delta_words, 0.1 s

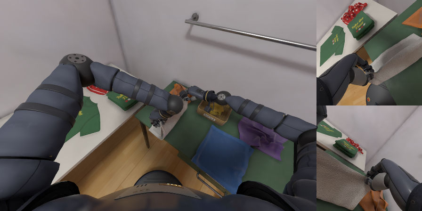R 172 514 460, -36 88 31, -67 -48 56, 0, tips 17 41 124, 20 56 127, 3 52 125, -12 47 119, -28 54 109. L 21 514 284, 18 97 -16, 74 -24 -62, 0, tips 15 -40 124, 23 -54 126, 5 -56 126, -12 -46 119, -28 -49 109. Base. Head 0 52. Camera 1459, 0 79 62, 100 0 0

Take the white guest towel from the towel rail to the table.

R right 14 down 18 near 12 tipright 1 open 1t502531484i499476489m501492496r500500500l500500500 L right 14 down 18 near 13 tipaway 0t505468484i497520490m500511495r500500500l500500500 B500500500 E501500
